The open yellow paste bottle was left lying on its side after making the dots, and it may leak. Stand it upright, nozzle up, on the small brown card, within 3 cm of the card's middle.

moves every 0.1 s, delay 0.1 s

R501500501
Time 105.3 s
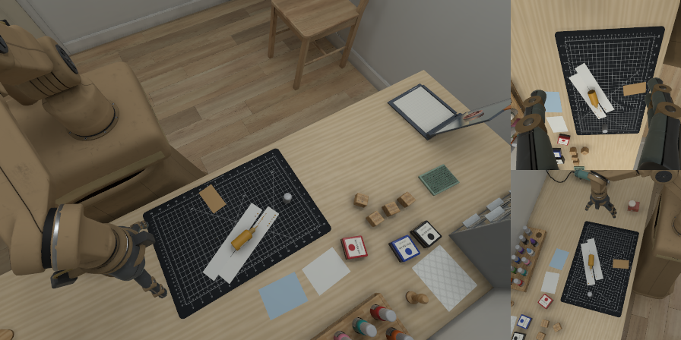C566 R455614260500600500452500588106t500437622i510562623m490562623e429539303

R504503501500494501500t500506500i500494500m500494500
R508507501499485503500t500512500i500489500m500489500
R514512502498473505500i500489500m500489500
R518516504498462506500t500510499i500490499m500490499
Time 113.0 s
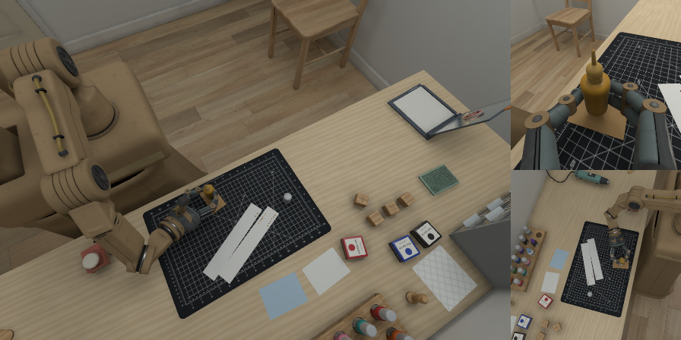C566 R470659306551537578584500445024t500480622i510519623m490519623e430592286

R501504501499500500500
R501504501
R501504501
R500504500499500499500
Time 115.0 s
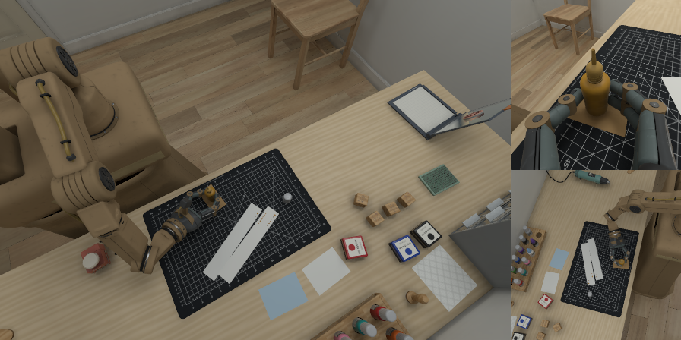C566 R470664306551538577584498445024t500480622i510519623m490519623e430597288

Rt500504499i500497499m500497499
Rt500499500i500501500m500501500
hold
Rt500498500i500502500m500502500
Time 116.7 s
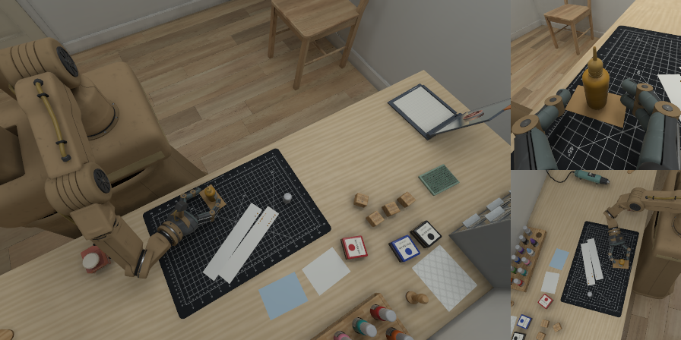C566 R468662303551538577584498445055t500464622i510534623m490534623e428596286

R485473477
R488474481
R492479486
R496487493
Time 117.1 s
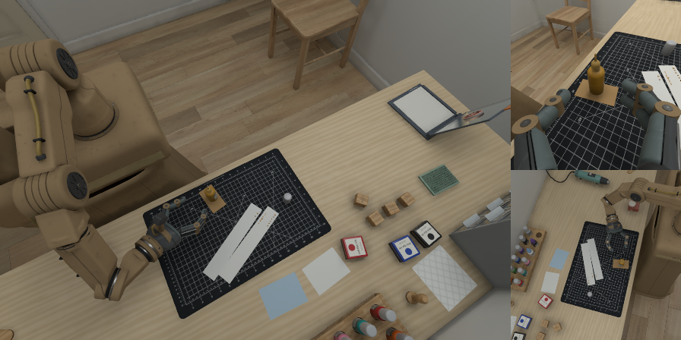C566 R461651293551538577584498445055t500464622i510534623m490534623e423589283

R499495498
hold
hold
hold
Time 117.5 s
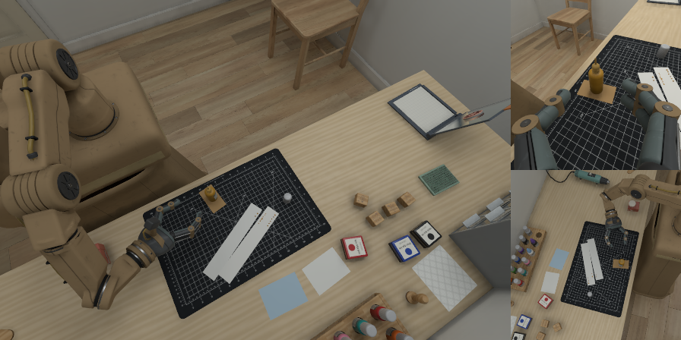C566 R459648290551538577584498445055t500464622i510534623m490534623e422587282

hold
R501500501
hold
R501500501
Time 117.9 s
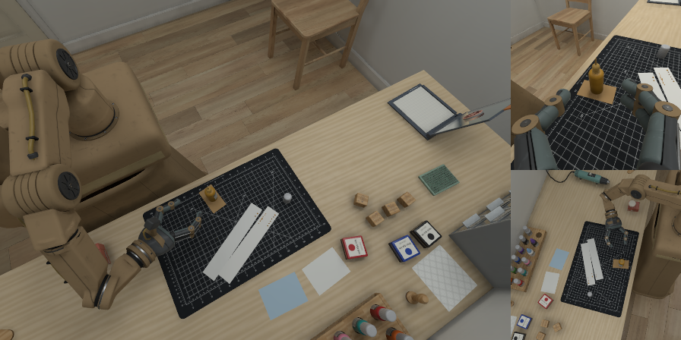C566 R460648291551538577584498445055t500464622i510534623m490534623e422587282

hold
R501500501
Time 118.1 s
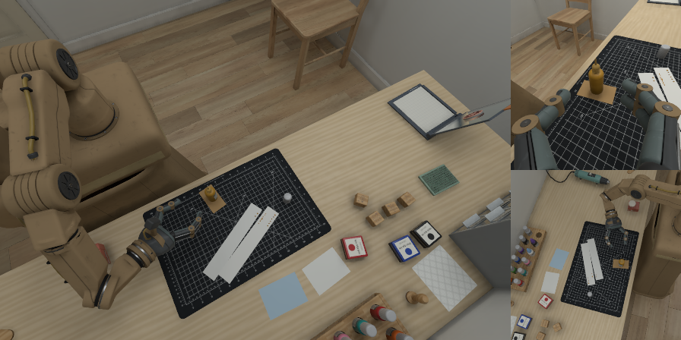C566 R460648291551538577584498445055t500464622i510534623m490534623e422587282

done
